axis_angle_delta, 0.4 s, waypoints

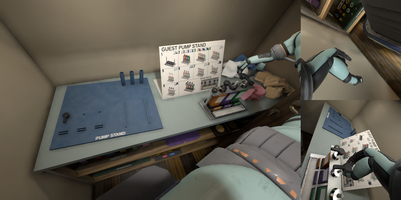R 253 -670 1051, 0 1 -100, 79 61 0, 22, tips 13 21 104, 19 56 105, 5 56 105. L 24 325 527, -48 23 -85, -86 5 50, 39, tips 13 -4 104, 12 -75 105, 6 -36 62. Base. Head -31 46. Camera 108 -44 1391, 52 -36 -77, -52 -85 5

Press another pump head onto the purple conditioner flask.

right position: 0.0 0.0 -0.2; rotation: -0.43 0.33 -0.84 0.9; gripper: 0.8; thumb: 0.3 2.8 -1.1; index: -0.1 -1.5 -0.5; middle: -0.1 -1.3 -0.6
left position: 0.1 0.1 -0.1; rotation: -0.39 -0.91 -0.15 0.2; gripper: 3.9; index: 0.0 0.0 0.0; middle: 0.0 0.0 0.0
base: 0.0 0.0 0.0
